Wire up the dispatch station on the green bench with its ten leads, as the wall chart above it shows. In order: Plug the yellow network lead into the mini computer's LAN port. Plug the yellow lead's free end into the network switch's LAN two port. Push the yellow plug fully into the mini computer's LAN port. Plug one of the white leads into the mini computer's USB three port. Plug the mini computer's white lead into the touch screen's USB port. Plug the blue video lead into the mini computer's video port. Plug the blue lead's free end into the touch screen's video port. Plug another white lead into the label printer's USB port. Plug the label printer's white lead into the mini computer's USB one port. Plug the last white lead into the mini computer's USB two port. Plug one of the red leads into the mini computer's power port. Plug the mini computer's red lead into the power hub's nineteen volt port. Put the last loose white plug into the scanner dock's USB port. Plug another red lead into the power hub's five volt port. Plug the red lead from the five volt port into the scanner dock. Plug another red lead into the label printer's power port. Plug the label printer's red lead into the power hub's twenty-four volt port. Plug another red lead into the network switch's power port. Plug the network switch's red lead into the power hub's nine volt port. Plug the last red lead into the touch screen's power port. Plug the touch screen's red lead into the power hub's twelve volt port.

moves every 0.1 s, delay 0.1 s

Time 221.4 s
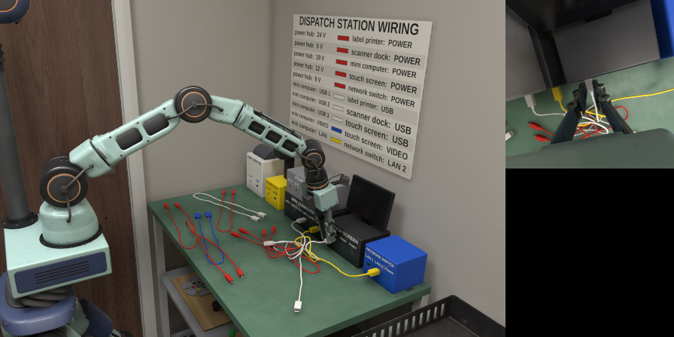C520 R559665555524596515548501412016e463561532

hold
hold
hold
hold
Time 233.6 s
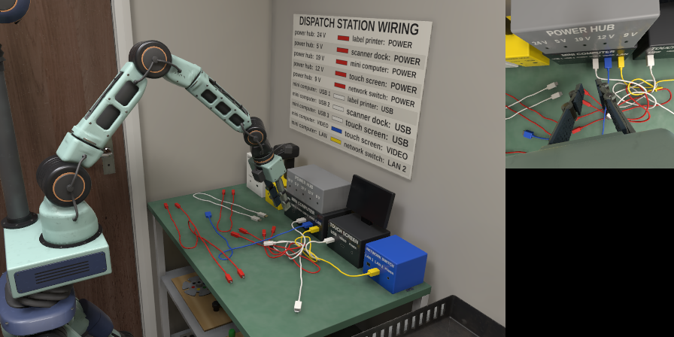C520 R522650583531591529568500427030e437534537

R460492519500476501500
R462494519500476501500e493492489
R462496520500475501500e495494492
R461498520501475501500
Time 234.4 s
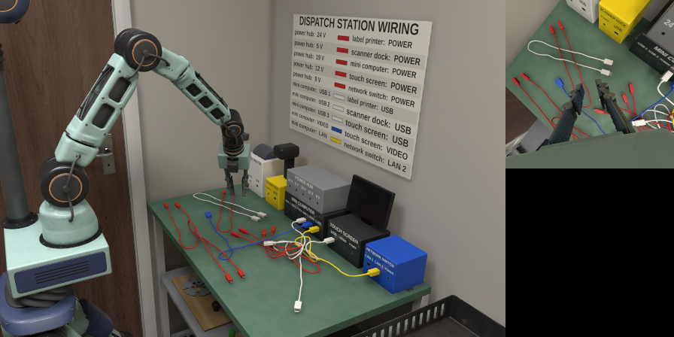C520 R487647600504591542600499492030e433527528

R458513522501481501500
R458516522501483501500
R461521520500488500500
R468525516500493500500
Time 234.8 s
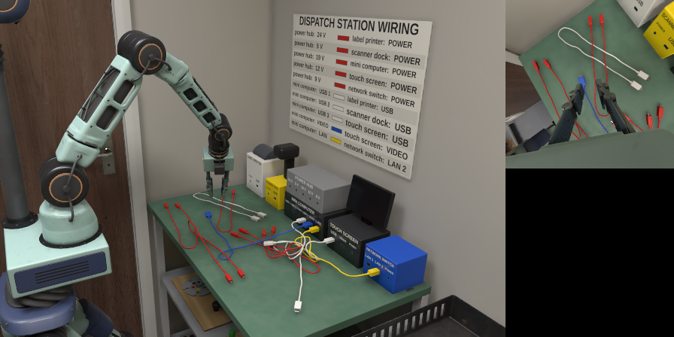C520 R469653610492591542598500519030e434529530

R480523510
R493517503
R499508500
hold
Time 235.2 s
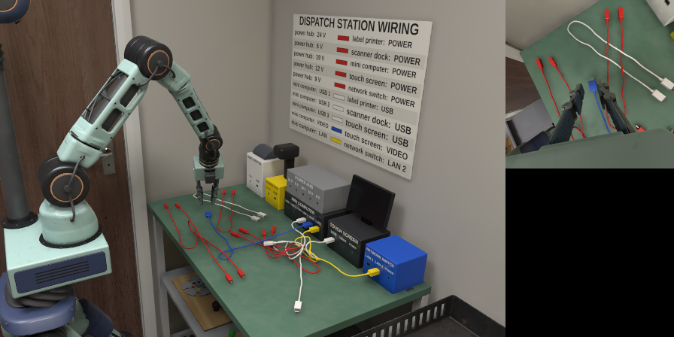C520 R462662613490591541597500523030e437533535

R500500500
hold
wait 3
R502508500
R503516500
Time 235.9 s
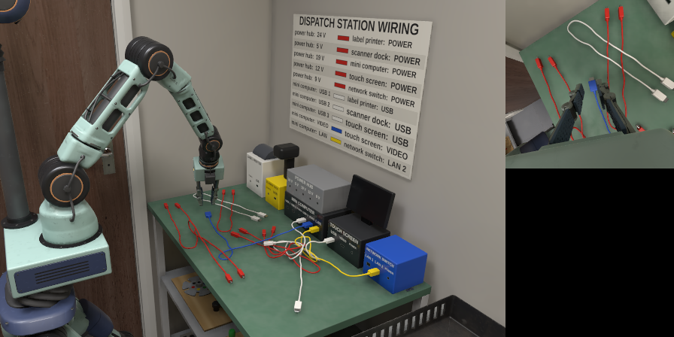C520 R462663613490591541597500523030e437533535

R503522500
R502524499
R501521500
R501514500
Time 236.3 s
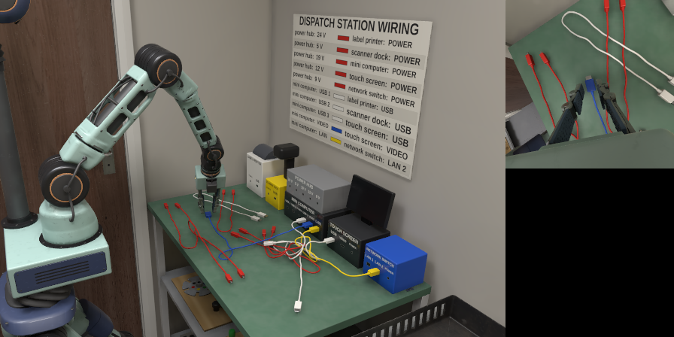C520 R463671613490591541597500523030e443539537

R500507500
hold
hold
R500502499499500500490
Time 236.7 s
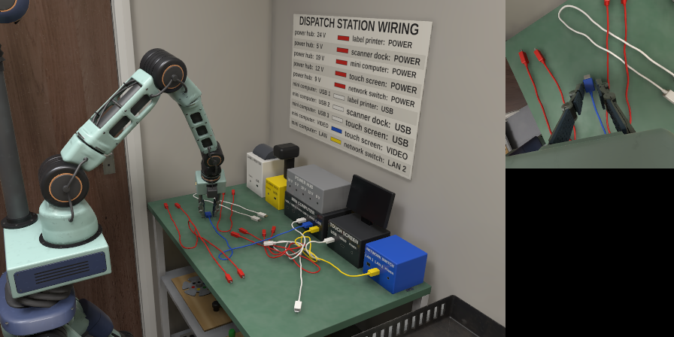C520 R463674613490590542597500523030e445541537

R500501499499500500490
R500501500500500500490
R499500500500500500479
hold
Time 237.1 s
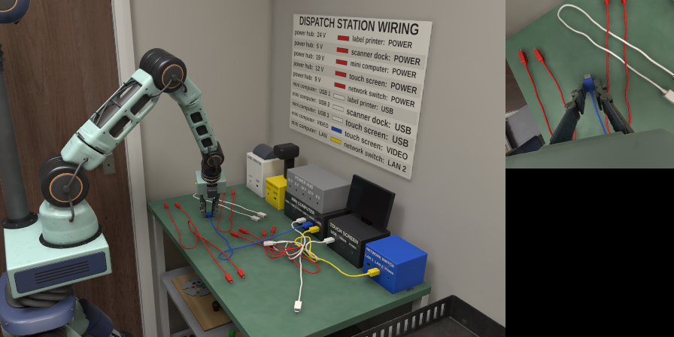C520 R463675613491591541597500523020e445541537

hold
hold
R501488499
R503474496e485483494
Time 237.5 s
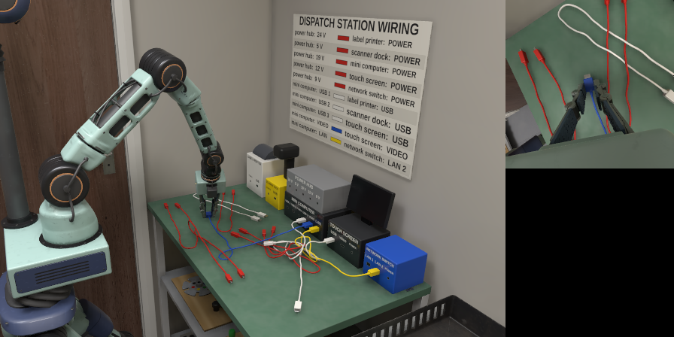C520 R463674613490591541597500523020e445541538

R509460490500504500500e477475488
R516455483500508501500e474473482
R526457475500511501500
R533465470500513500500
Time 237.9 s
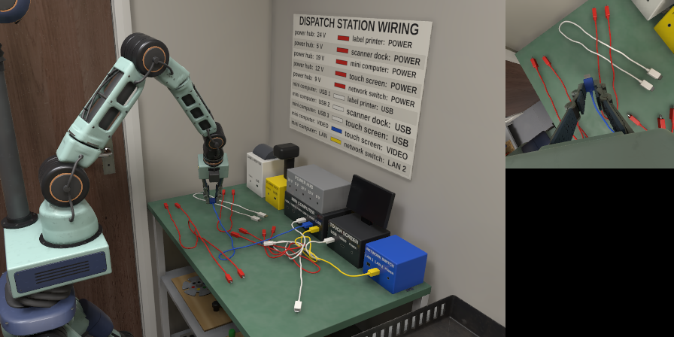C520 R468657607494591542599500515020e436531532

R538474467500515500500
R539481466499516501500
R540486466499518500500
R540489466499519500500
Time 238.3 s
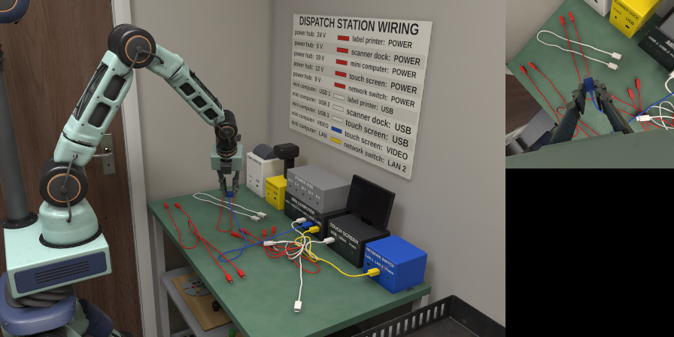C520 R485646593503591542600501491020e430525524

R540492467500519500500
R542494466500520500500
R541497465499521499500
R540499467499520499500
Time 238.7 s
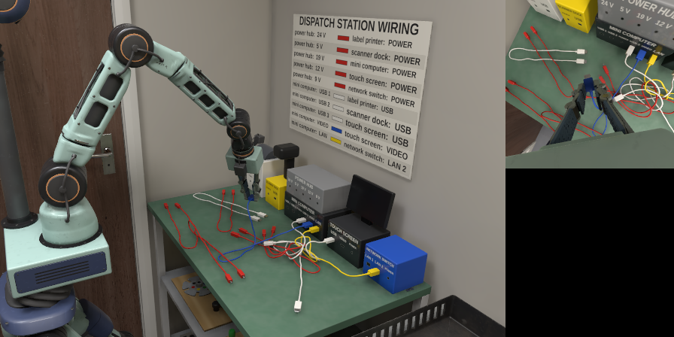C520 R503642578515591539593501462020e430524520

R541502467499520500500
R541505466499520500500
R540507466500519499500
R541510466500519499500
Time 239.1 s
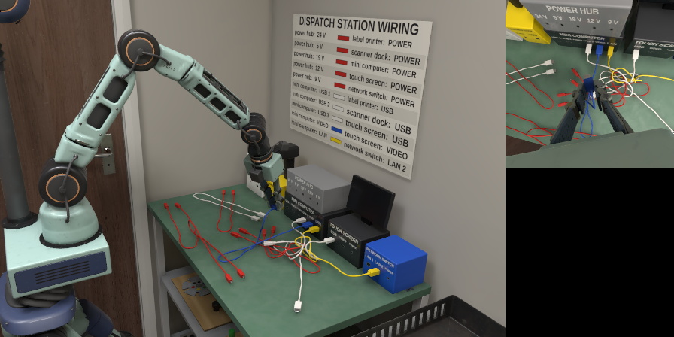C520 R521643563525591532577501436020e435527520

R543513466499518500500
R543515468499516500500e523520507
R544519470500514499500e527524506
R545524473500512499500e530529504
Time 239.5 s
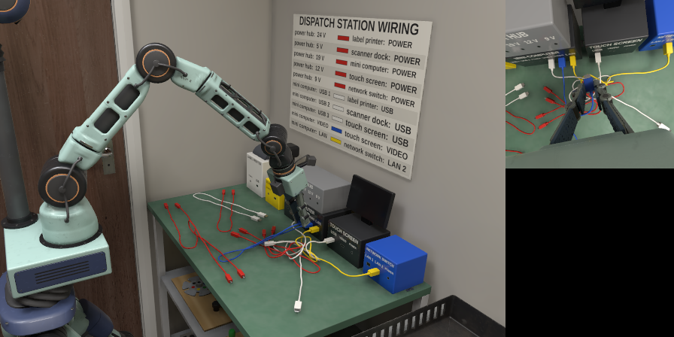C520 R540649549532592524558501419020e444534522

R542531481499509499500e531534503
R535533491499506499500e528535502
R524527499e520527502
R513518503e512517502
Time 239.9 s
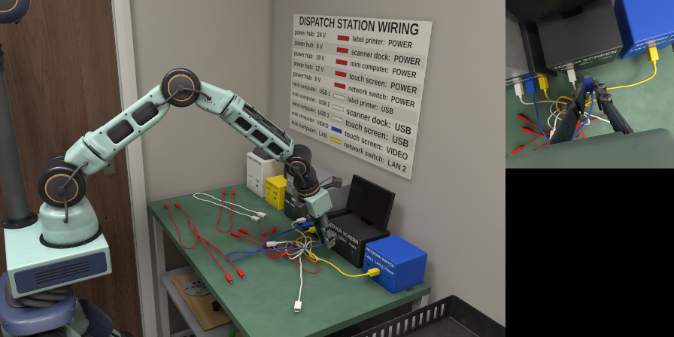C520 R557663542535592519548500412020e458549523

R505509503e505508501
R501503502e501502501
hold
hold
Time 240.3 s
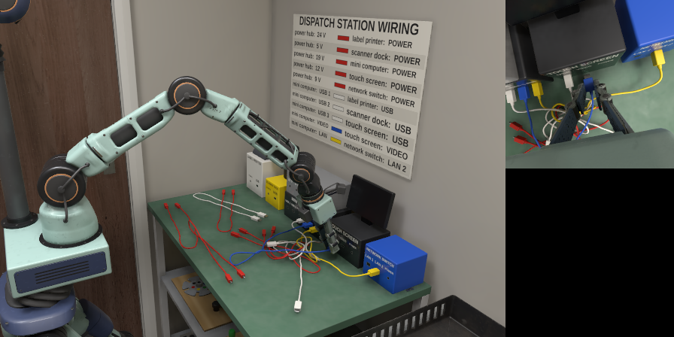C520 R559666543536591519548500412020e461554524

hold
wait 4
R503499501
R505498502
R506499503
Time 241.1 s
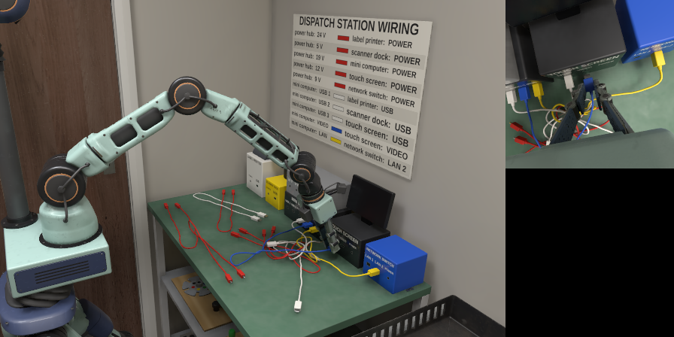C520 R560666543535591519548500412020e461554524

R506500503
R507500504
R508499504
R506500504
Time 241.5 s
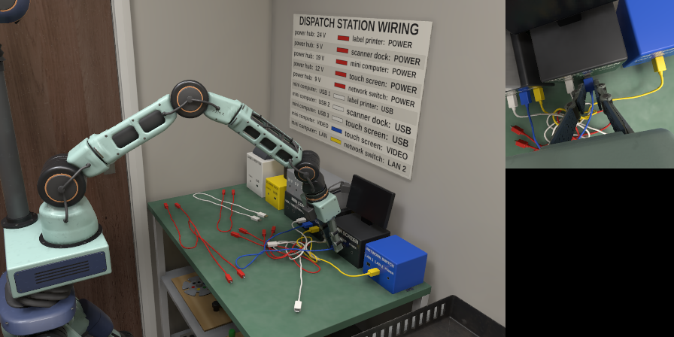C520 R562666544535592519548500412020e462556525

hold
R504500502501500498500
hold
hold
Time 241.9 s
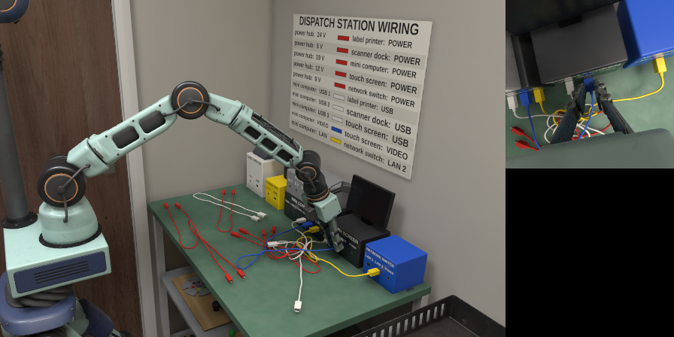C520 R562666544535592520548500412019e463557525

R505500503
R507500504
R508500505
R507500504
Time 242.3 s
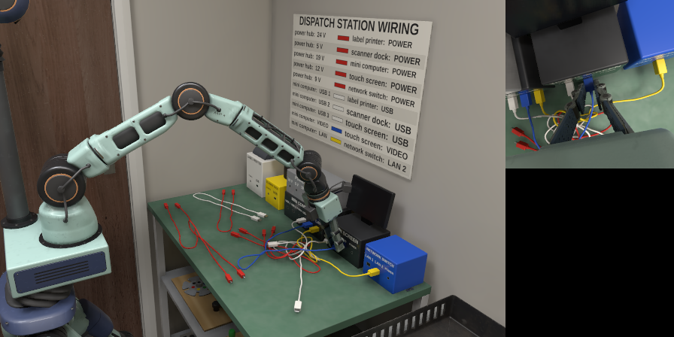C520 R563666545535592520548500412019e463557525

hold
hold
R502500501
R498500499
hold
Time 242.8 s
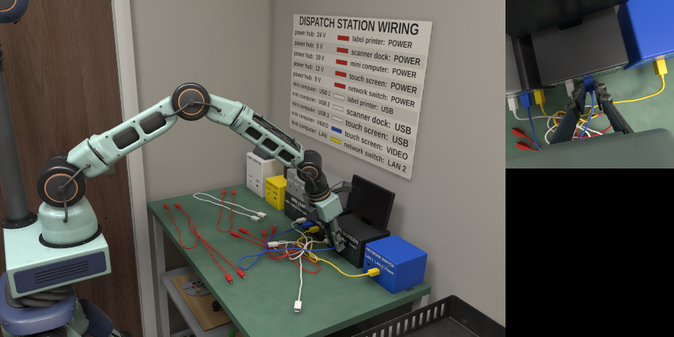C520 R563666545535592520548500412019e463558525

R498499499
hold
hold
R499499500
R500499500500500501515
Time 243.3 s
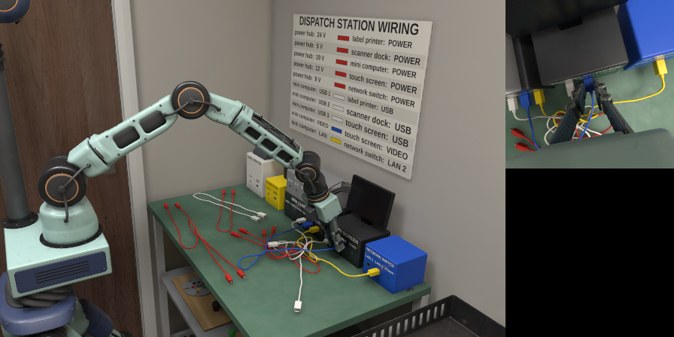C520 R563666545536591520548500412020e463557525

R500499500500500500506
hold
hold
hold
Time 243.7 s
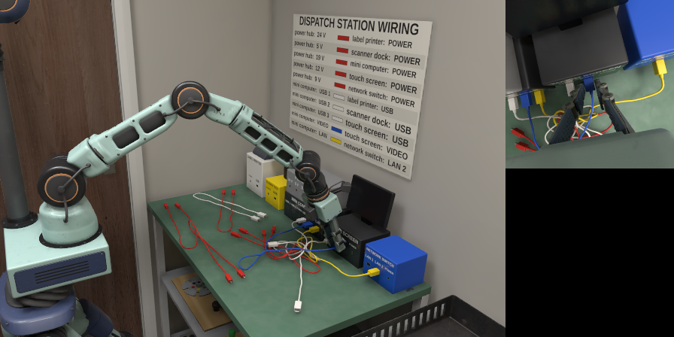C520 R563666545536591520548500412026e463557525

hold
R494490498
R486479498500501500500
R475469509500506500500
R467467522500511501500
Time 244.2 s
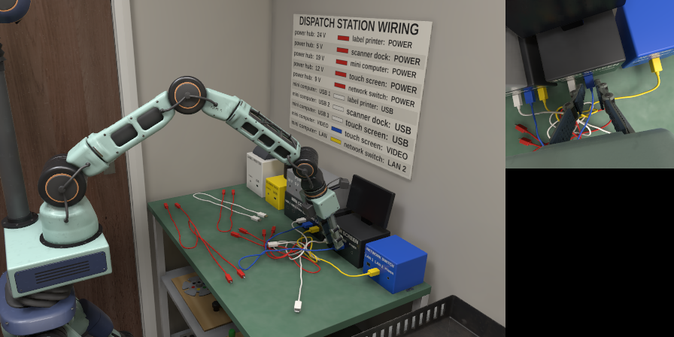C520 R560661544536591520548500412026e460552524

R465472535499516501500
R467479541499520500500
R469486545499522500500e459496556
R472490545499524500500e461507557
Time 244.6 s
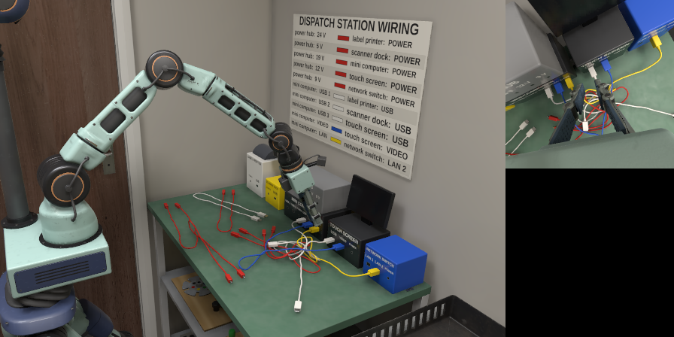C520 R546649558540591511527500404026e443540539

R473494546500525500500e462515555
R473496546500526500500
R472499546499526500500
R474502545499525499500
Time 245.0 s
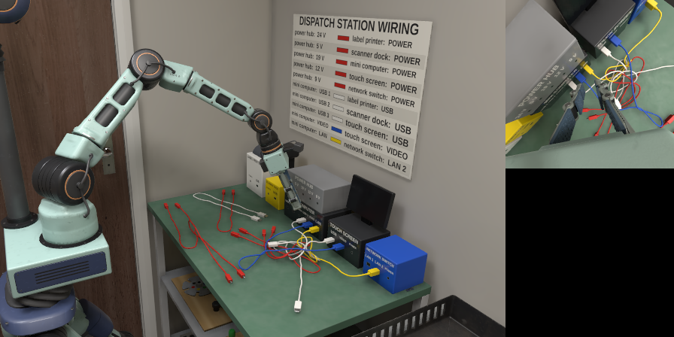C520 R533646577541591497490501401026e427545562

R473506546499524499500
R472508547499523499500
R473512548500521500500
R472517548500518500500
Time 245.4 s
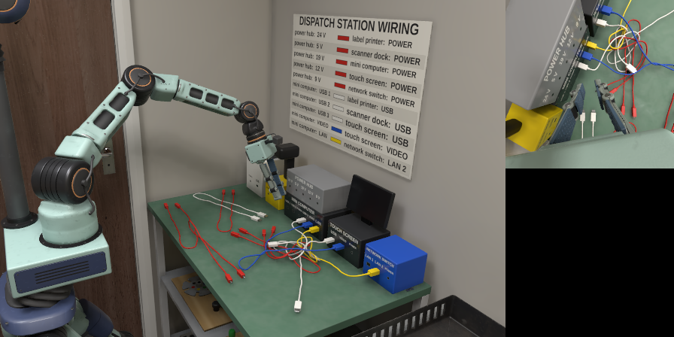C520 R521648597538591481455500411026e417560578

R475523541500513500500
R478527536500508500500
R487526523
R495520509501501500500
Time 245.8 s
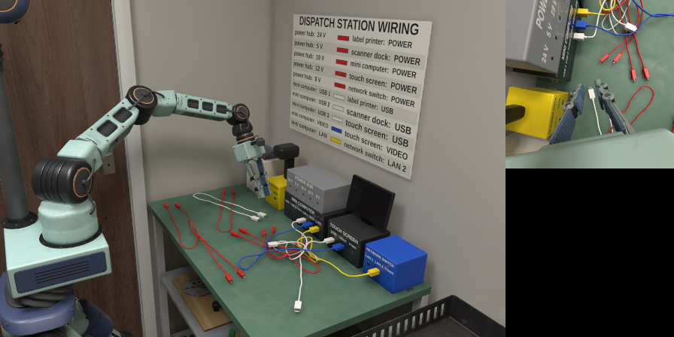C520 R510657616533590473438499422026e416576585

R499510501
R500503500
hold
hold
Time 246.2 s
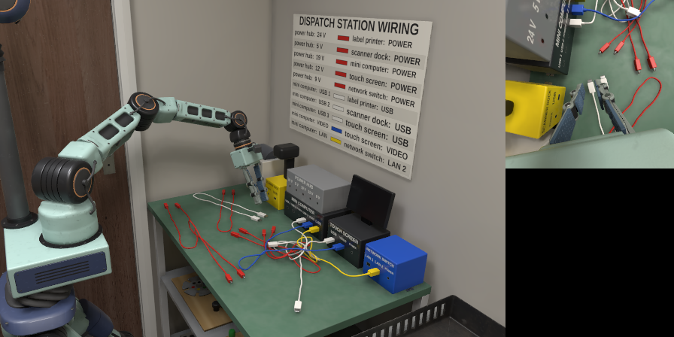C520 R508663618533591473437500423026e416579586

hold
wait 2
R499508501
R499517502
R499523503
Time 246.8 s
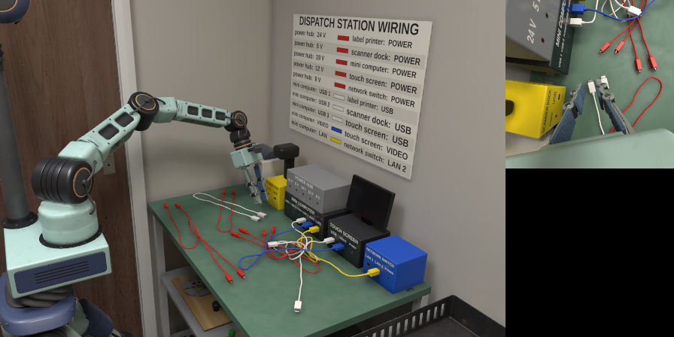C520 R508664618533591474437500422026e416579586

R499525502
R499521501
R500514500
R500507500
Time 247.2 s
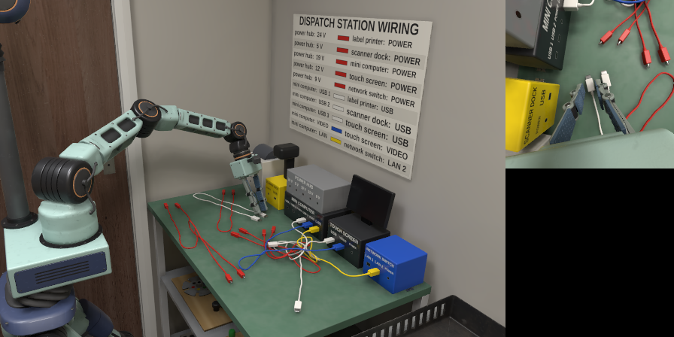C520 R508674619533591473437500422026e417585587

hold
hold
R500501500500500500490
R500500500500500500490
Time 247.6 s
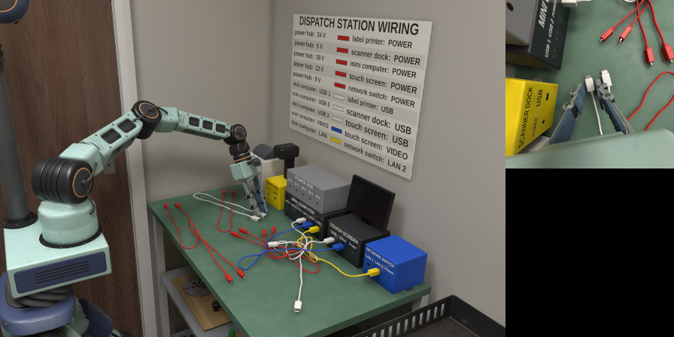C520 R508675619533591474437500422026e417586587

R499500499500500500490e497502502
R500500499500500500483
R500500500
hold
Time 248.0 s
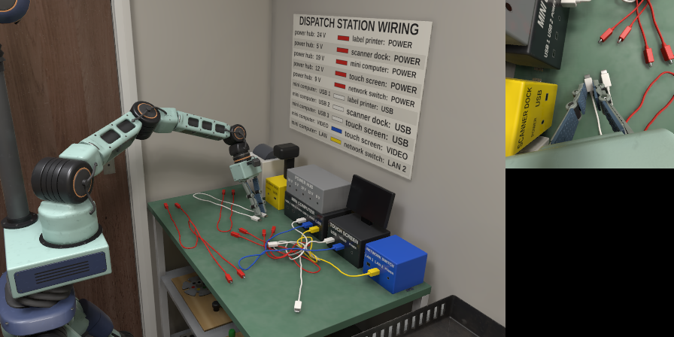C520 R508675619533591474437500422016e417586588

hold
R498489502
R496477504500498500500
R492468510500490500500
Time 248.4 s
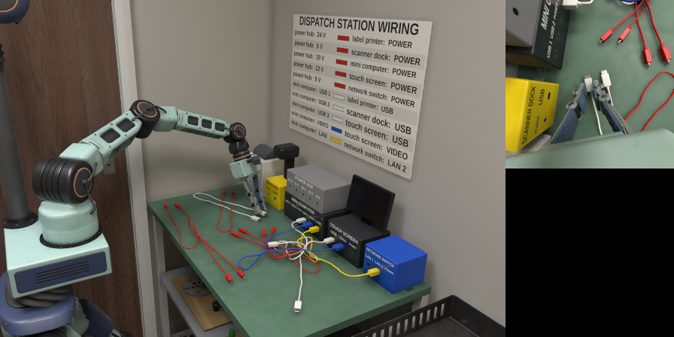C520 R507672620533591474437500422016e416585588

R488466517500482500500
R485473523499475500500
R485483525499471500500
R485490526500469501500
